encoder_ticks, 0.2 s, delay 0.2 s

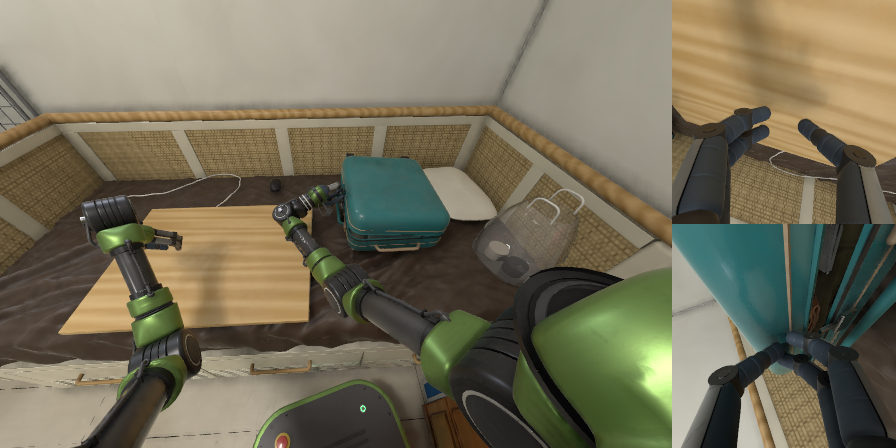R joints -17 43 49 -111 -92 -80, 759 -254 161, 37 -87 -31, 10 37 -92, 0, tips 0 -8 144, 12 11 147, -12 -2 144. L joints 12 37 95 -17 -102 -114, 692 338 140, 32 -29 -90, 23 95 -22, 30, tips 0 24 145, 12 -23 146, -12 -23 146. Torso joints 216. Base. Head -18 46. Camera 111 -24 701, 66 -21 -72, -31 -95 0
1850,2541,2611,786,997,1141,0,0,-8,144,12,11,147,-12,-2,144,2189,2465,3135,1849,887,754,30,0,24,145,12,-23,146,-12,-23,146,216,0,0,2048,1844,2572

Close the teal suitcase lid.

1850,2549,2567,773,988,1163,1,0,1,140,12,-5,139,-12,-7,141,2189,2465,3134,1849,887,754,30,0,25,145,12,-23,146,-12,-23,146,216,0,0,2048,1844,2572
